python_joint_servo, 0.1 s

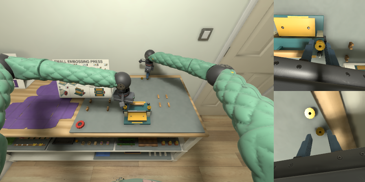R joints 78 23 -89 67 -99 82 -30, 962 -105 55, 0 1 -100, 96 -27 0, 39. L joints 89 40 -103 131 79 -81 -100, 540 72 133, 0 0 -100, 21 98 0, 28. Torso joints 704. Base. Camera 148 1 666, 71 0 -71, 0 -100 0
right.servo_j([1.357, 0.409, -1.548, 1.169, -1.730, 1.425, -0.524])
right.gripper.move(0.039)
left.servo_j([1.545, 0.701, -1.789, 2.288, 1.385, -1.408, -1.753])
left.gripper.move(0.028)
torso.move(0.704)
base.move(0.000, 0.000, 0.000)

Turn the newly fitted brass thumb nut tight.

left.servo_j([1.517, 0.704, -1.760, 2.286, 1.379, -1.431, -1.241])
